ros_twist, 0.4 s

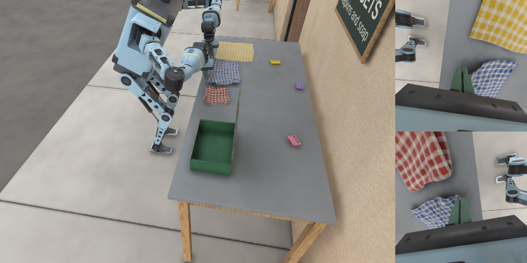R 396 -185 51, 18 11 -98, -98 4 -17, 2. L 402 58 53, 17 -6 -98, 99 0 17, 2. Base. Camera 554 -1558 973, -11 69 -71, 99 15 0

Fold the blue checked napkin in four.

right_twist: {linear: {x: -0.042, y: -0.004, z: 0.004}, angular: {x: 0.01, y: 0.30, z: 0.03}}
right_gripper: {position: 0.000}
left_twist: {linear: {x: -0.042, y: 0.006, z: 0.007}, angular: {x: 0.00, y: 0.29, z: -0.02}}
left_gripper: {position: 0.006}
cmd_vel: {linear: {x: 0.000, y: 0.000}, angular: {z: 0.000}}
